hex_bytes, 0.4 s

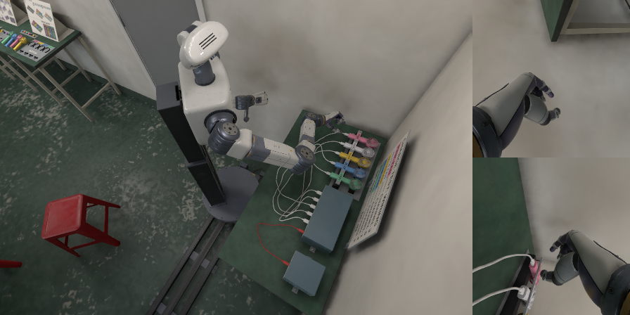R 447 1121 807, 76 53 -36, 48 -10 87, 30, tips 15 15 124, 15 78 125, 7 43 74, -10 41 64, -22 40 58. L 24 1138 1065, 2 64 77, -100 0 3, 16, tips 16 -25 124, 15 -68 125, 7 -44 74, -10 -40 66, -22 -40 59. Base. Camera 1214, -10 86 50, 99 11 0

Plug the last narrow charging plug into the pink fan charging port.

74F7A53BC800800800AE7800800800800800800800800800802803816800800800800800800800800800D7A800800800800800800800800800800800800800800800800800800
